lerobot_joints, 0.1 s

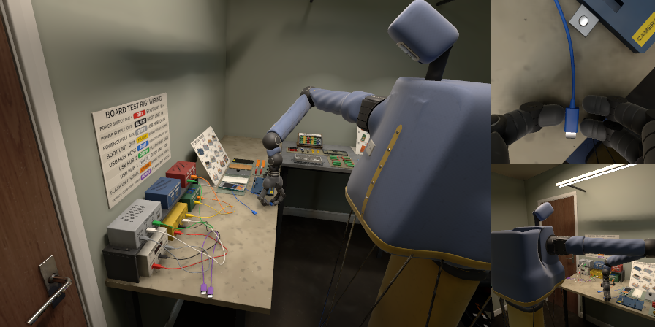R joints 93 76 -125 132 -64 -21 -70, 432 -445 2, 0 0 -100, -86 -50 0, 18, tips 0 -21 159, 15 20 160, -15 19 160. Torso joints 795. Base. Camera 531 771 739, 4 -92 -38, -100 -6 5
{"j1.pos": 92.5, "j2.pos": 76.3, "j3.pos": -125.2, "j4.pos": 131.5, "j5.pos": -64.0, "j6.pos": -20.9, "j7.pos": -70.0, "grip.pos": 12, "thumb_x.pos": 0.0, "thumb_y.pos": -20.9, "thumb_z.pos": 158.6, "index_x.pos": 15.2, "index_y.pos": 19.5, "index_z.pos": 160.0, "middle_x.pos": -15.2, "middle_y.pos": 19.5, "middle_z.pos": 159.8, "t1.pos": 795.3, "forward.pos": 0.0, "left.pos": 0.0, "turn_left.pos": 0.0}

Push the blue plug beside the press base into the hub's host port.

{"j1.pos": 92.6, "j2.pos": 77.9, "j3.pos": -124.4, "j4.pos": 129.5, "j5.pos": -62.9, "j6.pos": -15.0, "j7.pos": -73.1, "grip.pos": 12, "thumb_x.pos": 0.0, "thumb_y.pos": -21.0, "thumb_z.pos": 158.9, "index_x.pos": 15.2, "index_y.pos": 19.7, "index_z.pos": 159.9, "middle_x.pos": -15.2, "middle_y.pos": 20.1, "middle_z.pos": 159.9, "t1.pos": 795.2, "forward.pos": 0.0, "left.pos": 0.0, "turn_left.pos": 0.0}
